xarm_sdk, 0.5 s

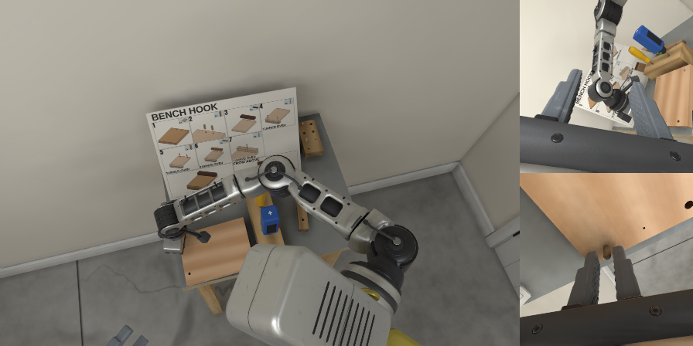R 527 -34 46, 4 -3 -100, -53 85 -5, 16. L 382 217 323, 0 -100 0, -35 0 -94, 52. Base. Camera 120 143 1253, 26 -36 -90, -81 -58 0
right.set_servo_cartesian([527.3, -33.7, 45.6, -177.4, 1.1, -148.1])
right.set_gripper_position(125)
left.set_servo_cartesian([381.7, 217.2, 322.8, -90.1, -20.2, 179.9])
left.set_gripper_position(404)
base.move(0.0, 0.0, 0.0)

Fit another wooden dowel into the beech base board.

right.set_servo_cartesian([528.7, -32.0, 57.0, -177.7, -7.3, -148.5])
left.set_servo_cartesian([381.7, 217.5, 322.6, -90.1, -20.2, 179.9])
base.move(0.1, -0.1, 0.0)
